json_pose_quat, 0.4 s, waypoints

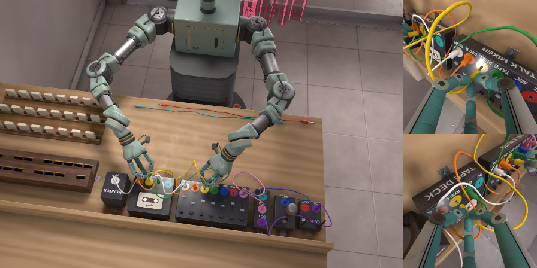R 730 -149 102, 58 52 -63, 48 41 78, 4, tips 0 -15 147, 7 2 143, -7 2 143. L 731 85 105, 43 -44 -79, -61 50 -61, 8, tips 0 19 147, 8 -1 143, -8 -1 143. Base. Camera 1314 124 1511, -49 -5 -87, -13 99 1
{"right": {"position": [0.730, -0.149, 0.102], "rotation": [0.171, 0.375, 0.821, 0.396], "gripper": 0.004, "thumb": [0.000, -0.015, 0.147], "index": [0.007, 0.002, 0.143], "middle": [-0.007, 0.002, 0.143]}, "left": {"position": [0.731, 0.085, 0.105], "rotation": [0.109, -0.392, 0.860, -0.308], "gripper": 0.008, "thumb": [0.000, 0.019, 0.147], "index": [0.008, -0.001, 0.143], "middle": [-0.008, -0.001, 0.143]}, "base": [0.000, 0.000, 0.000]}

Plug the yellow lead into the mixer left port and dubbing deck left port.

{"right": {"position": [0.729, -0.149, 0.110], "gripper": 0.000, "thumb": [0.000, -0.017, 0.144], "index": [-0.004, -0.001, 0.136], "middle": [0.004, 0.000, 0.136]}, "left": {"position": [0.730, 0.086, 0.106], "gripper": 0.000, "thumb": [0.000, 0.020, 0.146], "index": [-0.002, 0.000, 0.138], "middle": [0.002, 0.000, 0.138]}}
